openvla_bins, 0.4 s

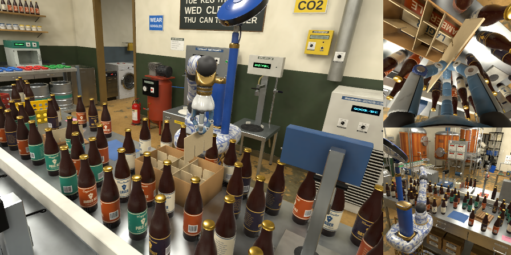R 37 13 955, -6 93 35, 81 26 -53, 0, tips 0 -9 147, 5 3 146, -6 3 145. Base. Camera 632, 5 -94 -34

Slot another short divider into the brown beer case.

127 160 132 128 128 128 30 128 128 128 128 128 128 128 128 128 128 128 128
